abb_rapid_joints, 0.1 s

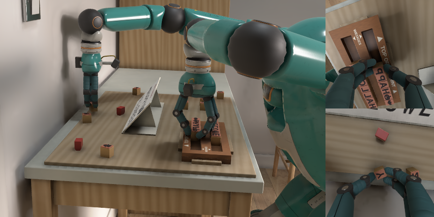R joints 129 44 -90 57 106 -88 -51, 659 -126 48, 0 0 -100, 0 100 0, 17, tips 0 -18 145, 12 18 147, -12 15 146. L joints 122 71 -75 131 -77 88 59, 390 139 49, 0 1 -100, 88 -47 -1, 17, tips 0 16 145, 12 -16 146, -12 -20 147. Torso joints 321. Base. Camera 559 1097 382, -9 -96 -28, -100 8 3
T_ROB_R: MoveAbsJ [128.7,44.4,-90.3,56.8,106.2,-87.8,-51.0], vmax, fine, tool0;
T_ROB_R: g_MoveTo 17.3;
T_ROB_R: Set_thumb [0.0,-17.7,145.1];
T_ROB_R: Set_index [11.5,18.5,147.0];
T_ROB_R: Set_middle [-11.5,15.0,145.6];
T_ROB_L: MoveAbsJ [122.3,71.2,-74.6,130.8,-76.9,88.1,58.8], vmax, fine, tool0;
T_ROB_L: g_MoveTo 17.3;
T_ROB_L: Set_thumb [0.0,16.4,145.3];
T_ROB_L: Set_index [11.5,-16.3,146.2];
T_ROB_L: Set_middle [-11.5,-19.7,146.8];
Set_torso [321.1];
Set_base [0.0,0.0,0.0];

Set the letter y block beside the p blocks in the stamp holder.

T_ROB_R: MoveAbsJ [129.0,44.4,-90.2,56.6,106.2,-88.1,-51.0], vmax, fine, tool0;
T_ROB_R: g_MoveTo 2.3;
T_ROB_R: Set_thumb [0.0,-14.5,144.6];
T_ROB_R: Set_index [11.5,14.3,146.0];
T_ROB_R: Set_middle [-11.5,14.6,145.5];
T_ROB_L: MoveAbsJ [122.3,71.0,-74.6,130.7,-76.7,88.1,58.9], vmax, fine, tool0;
T_ROB_L: g_MoveTo 2.6;
T_ROB_L: Set_thumb [0.0,14.2,144.6];
T_ROB_L: Set_index [11.5,-16.2,146.2];
T_ROB_L: Set_middle [-11.5,-15.6,145.7];
Set_base [-0.1,0.1,0.0];
